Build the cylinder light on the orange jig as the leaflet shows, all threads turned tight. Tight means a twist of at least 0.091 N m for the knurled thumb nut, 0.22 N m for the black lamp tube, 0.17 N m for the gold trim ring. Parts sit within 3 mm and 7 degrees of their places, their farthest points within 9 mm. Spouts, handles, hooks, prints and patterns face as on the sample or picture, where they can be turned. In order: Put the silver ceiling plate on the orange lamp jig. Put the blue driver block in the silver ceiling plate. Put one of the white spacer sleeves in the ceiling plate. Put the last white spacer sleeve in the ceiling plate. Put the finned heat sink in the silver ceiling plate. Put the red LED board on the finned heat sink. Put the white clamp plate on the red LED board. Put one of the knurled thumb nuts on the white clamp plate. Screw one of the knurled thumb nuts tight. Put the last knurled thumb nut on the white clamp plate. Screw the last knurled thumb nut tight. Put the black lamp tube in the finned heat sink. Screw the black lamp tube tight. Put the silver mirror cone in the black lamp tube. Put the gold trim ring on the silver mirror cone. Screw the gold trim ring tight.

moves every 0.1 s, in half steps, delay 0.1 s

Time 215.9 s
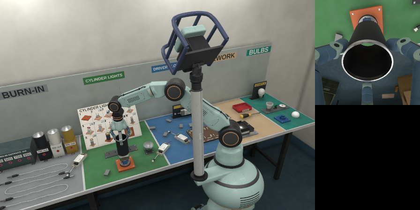C529 R436718537499600500594501465066t500459646i536520646m464520646e519630524

R500516500
R500516500
R500516500
R500514500
R500508500
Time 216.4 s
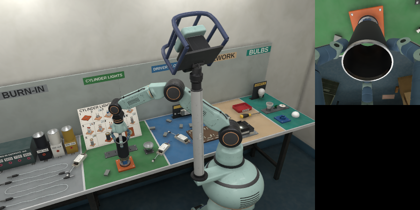C529 R436722537499600500594501465066t500459646i536520646m464520646e518631524

hold
hold
R500516500
R500532500
R500542500
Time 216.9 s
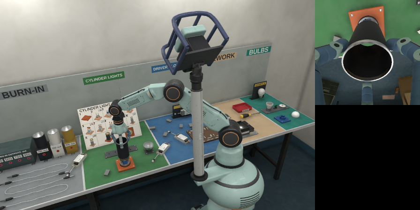C529 R436725537499600500594501465066t500459646i536520646m464520646e517632524

R500544500
R500544500
R500540500
R500530500
R500520500
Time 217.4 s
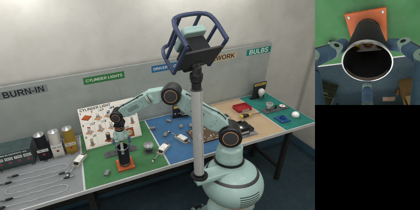C529 R436737537499600500594501465066t500459646i536520646m464520646e514637525

R500508500
hold
hold
R500500500500546500500t500515496i482487494m518489494
R500500500499594498500t500514497i483488495m517490495
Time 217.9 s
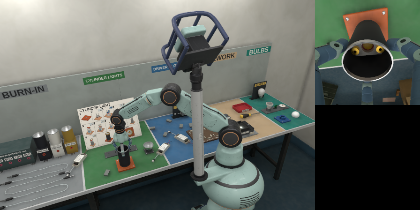C529 R436739537499600500592501460066t500459646i536520646m464520646e514637525

R500500500497608499500t500513497i484489495m516490495
R500500500498612501500m515490496
R500500500500614500500t500513497i485490496m514490496
R500500500500610500500t500512497m513491496
R500500500500610500500i486491496
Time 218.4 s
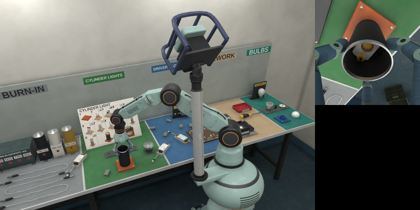C529 R436739537500600500513500401066t500459646i536520646m464520646e514637525

R500500500498610501500
R500500500498612501500t500512498m513491497
R500500500500612500500
R500500500500610500500
R500500500498612501500
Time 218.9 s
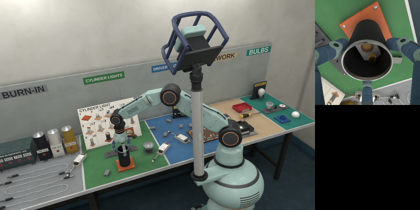C529 R436739537500600500421500439067t500458646i536520646m464520647e513638525

R500500500499610503500
R500500500501612502500
R502500499500614500500
R500500500498610501500
R500500500498610501500
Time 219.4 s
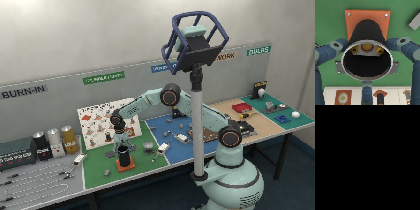C529 R436739537500600500408500538067t500459646i536520646m464520647e514638525

R500500500500612500500
R500500500501610502500
R499500498501610502500
R500500500500610500500
R500500500500610500500
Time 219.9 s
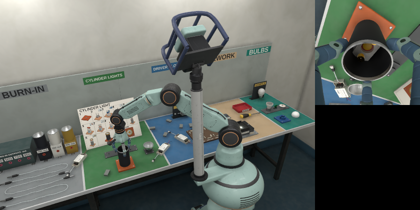C529 R436739537500600499488500599067t500459646i536520646m464520647e513638525

R500500500501610502500
R500500500501614502500
R499500498500612500500
R499500498500612500500
R500500500500612500500
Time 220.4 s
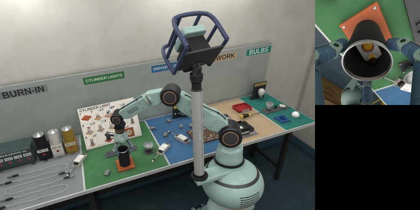C529 R436739537500600499580500560067t500459646i536520646m464520647e514638525

R500500500500604500500t500509499i490493498m510493498
R500500500500564500500t500503499i497498499m503498499
Rt500499500i501501500m499501500
Rt500497500i502502500m497502500
Rt500495500i504502500m496502500
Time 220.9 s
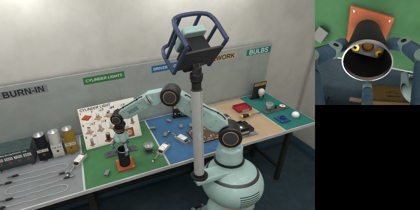C529 R436739537500600499600500504071t500457647i538521646m462521647e514637525

Rt500494500i505503500m495503500
Rt500496500i503502500
Rm498501500
hold
hold
R500500500500494500500
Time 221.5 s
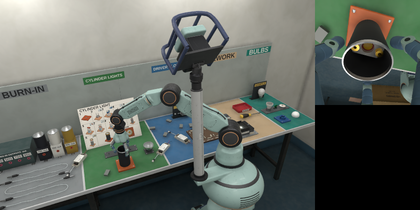C529 R436739537500600500600500505080t500452647i541524646m458524647e514638525

R500500500500454500500
R500500500500410500500
R500500500502390499500
R500500500502388499500
R500500500500386500500
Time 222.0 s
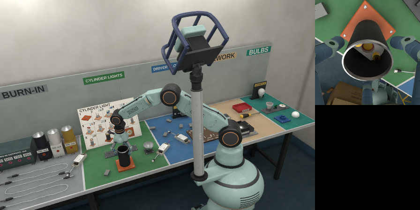C529 R436739537500600500576500565080t500452647i541524646m458524647e514638525

R500500500500388500500
R500500500500386500500
R500500500499388498500
R500500500499386498500
R500500500500386500500
